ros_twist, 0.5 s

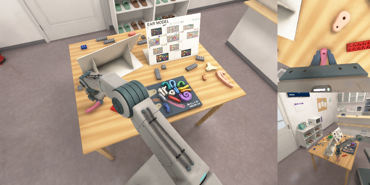R 60 676 23, 0 -1 -100, 32 -95 1, 25. Base. Head 48 58. Camera -31 201 789, 35 39 -85, 74 -67 0

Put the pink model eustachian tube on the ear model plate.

twist: {linear: {x: 0.017, y: -0.018, z: 0.117}, angular: {x: 0.00, y: 0.00, z: -0.04}}
gripper: {position: 0.014}
cmd_vel: {linear: {x: 0.000, y: 0.000}, angular: {z: 0.000}}
head: {pan: 0.00, tilt: 0.00}
